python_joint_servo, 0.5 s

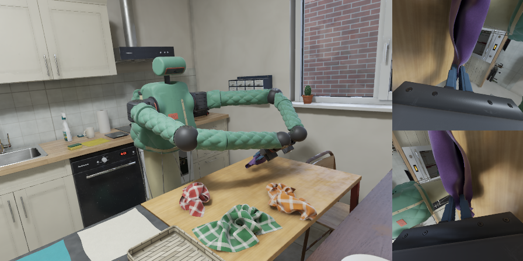R joints 82 8 -97 79 -48 98 -19, 642 183 207, -78 0 -62, 62 0 -78, 12. L joints 91 51 -109 96 124 -109 -45, 645 338 206, -78 0 -62, -62 0 78, 7. Torso joints 686. Base. Camera 1498 -898 707, -77 60 -23, 63 78 -8
right.servo_j([1.436, 0.132, -1.690, 1.372, -0.835, 1.707, -0.325])
right.gripper.move(0.012)
left.servo_j([1.595, 0.897, -1.906, 1.684, 2.166, -1.901, -0.781])
left.gripper.move(0.007)
torso.move(0.686)
base.move(0.000, 0.000, 0.000)

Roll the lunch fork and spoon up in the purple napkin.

right.servo_j([1.430, 0.128, -1.692, 1.363, -0.833, 1.710, -0.331])
right.gripper.move(0.006)
left.servo_j([1.588, 0.895, -1.908, 1.677, 2.162, -1.901, -0.781])
left.gripper.move(0.005)
torso.move(0.692)
